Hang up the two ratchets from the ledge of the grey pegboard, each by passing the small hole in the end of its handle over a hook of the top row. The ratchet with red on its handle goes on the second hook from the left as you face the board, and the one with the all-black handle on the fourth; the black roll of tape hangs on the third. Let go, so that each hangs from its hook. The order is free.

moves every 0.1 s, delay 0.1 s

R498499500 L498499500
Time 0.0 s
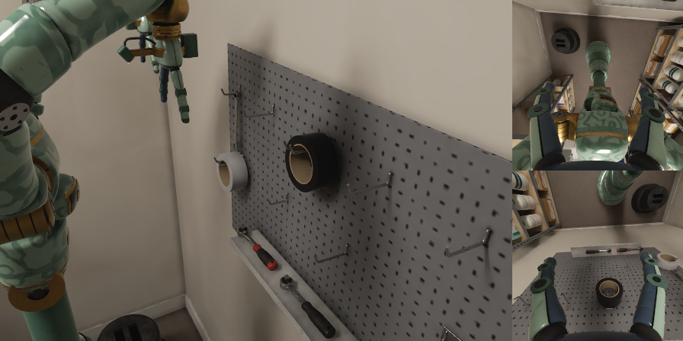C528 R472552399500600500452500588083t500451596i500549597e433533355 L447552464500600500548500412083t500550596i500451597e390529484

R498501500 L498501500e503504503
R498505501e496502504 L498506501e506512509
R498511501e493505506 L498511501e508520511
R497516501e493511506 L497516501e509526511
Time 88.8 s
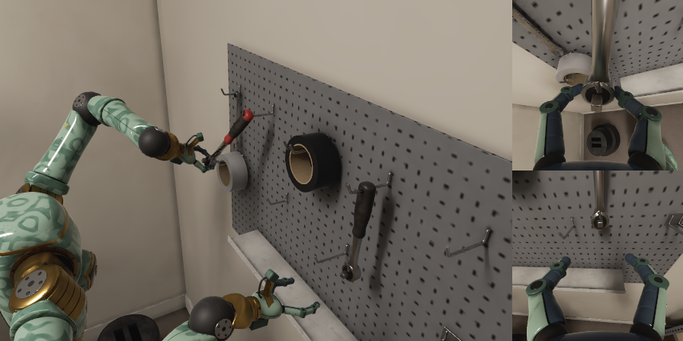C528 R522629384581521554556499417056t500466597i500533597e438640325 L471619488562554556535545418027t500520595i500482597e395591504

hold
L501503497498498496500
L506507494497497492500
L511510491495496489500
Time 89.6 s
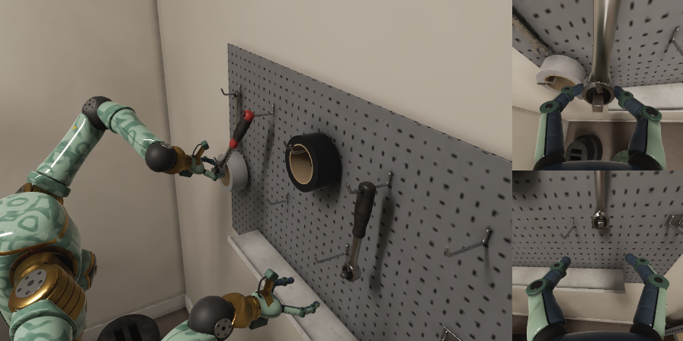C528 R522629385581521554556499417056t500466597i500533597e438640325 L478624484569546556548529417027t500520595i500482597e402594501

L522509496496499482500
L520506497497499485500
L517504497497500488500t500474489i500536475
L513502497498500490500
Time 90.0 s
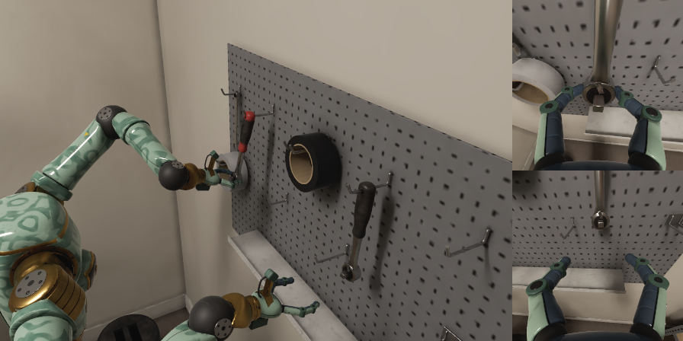C528 R522629385581521554556499417056t500466597i500533597e438640325 L489628482577531556555512418027t500520596i500483596e410599499

L510501498498499492500t500474488i500537474e510505493
L508500499498499495500e507503494
L506500500498500497500
L504500500498500498500
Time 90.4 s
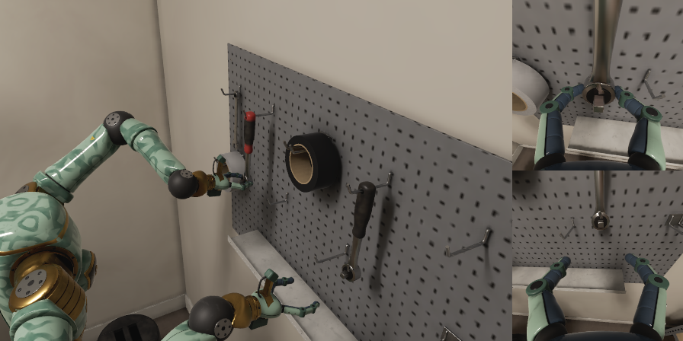C528 R522629384581521554556499417056t500466597i500533597e438640325 L495629481580523556557502418027t500520596i500483596e414602497

L502500501
L500501501500500499500
hold
hold
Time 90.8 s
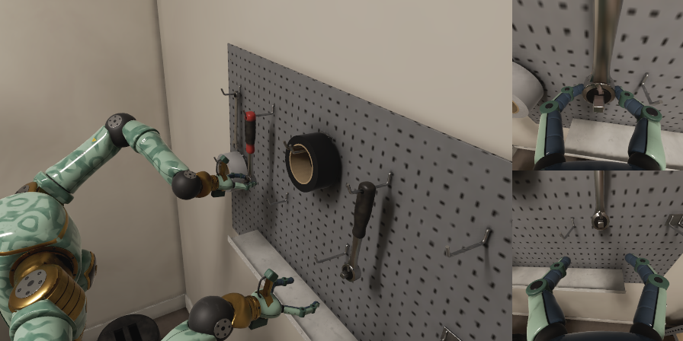C528 R522629384581521554556499417056t500466597i500533597e438640325 L497629481580522555557500418027t500520596i500483596e415603497

L499500501499501502500
L500499502499501503500
L502499504499501502500
L503500504
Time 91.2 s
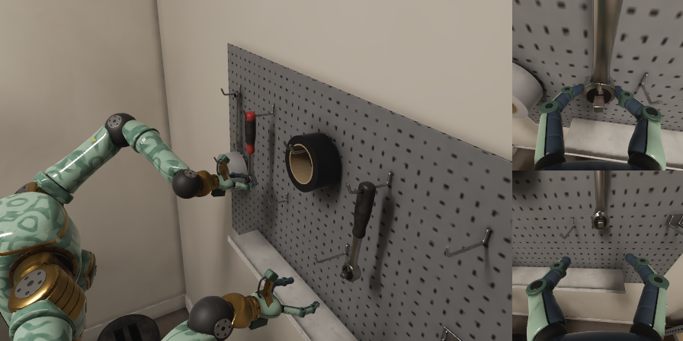C528 R522629384581521554556499417056t500466597i500533597e438640325 L497629481580524555556500417027t500520596i500483596e415603497

L502501503
L501501502
hold
hold
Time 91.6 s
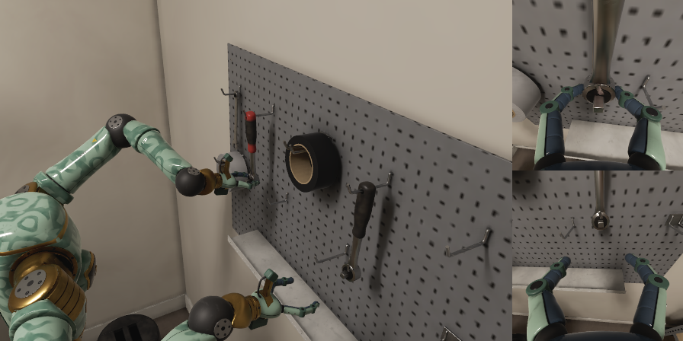C528 R522629384581521554556499417056t500466597i500533597e438640325 L499629482580525554556500417027t500520596i500483596e416603497

hold
L498500500500500501500
L497499500499500502500
L498499501499501503500
L499499501498501503500
